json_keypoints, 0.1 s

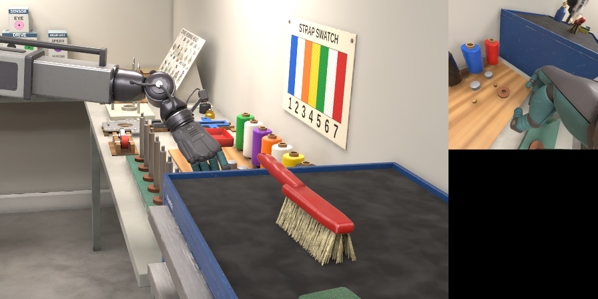R 765 -263 116, 36 10 -93, 26 -96 0, 29, tips 16 15 108, 16 81 107, 6 36 87, -9 32 78, -18 32 70. Base. Camera 404 -1589 589, 26 92 -28, 96 -26 4
{"arm": {"points": [721.9, -274.7, 227.2, 758.3, -239.8, 115.6, 771.1, -286.6, 115.7], "thumb": [16.1, 14.8, 107.6], "index": [15.6, 80.8, 107.4], "middle": [5.8, 36.0, 86.8], "ring": [-8.7, 31.7, 78.4], "little": [-18.0, 32.2, 69.8]}, "base": [0.0, 0.0, 0.000]}

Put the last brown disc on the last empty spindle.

{"arm": {"points": [761.2, -289.9, 196.1, 797.3, -255.4, 84.4, 810.0, -301.9, 84.5], "thumb": [16.0, 14.6, 107.9], "index": [15.4, 80.7, 107.4], "middle": [5.8, 36.0, 86.5], "ring": [-9.1, 31.2, 77.3], "little": [-17.8, 32.3, 70.0]}, "base": [0.1, 0.0, 0.000]}
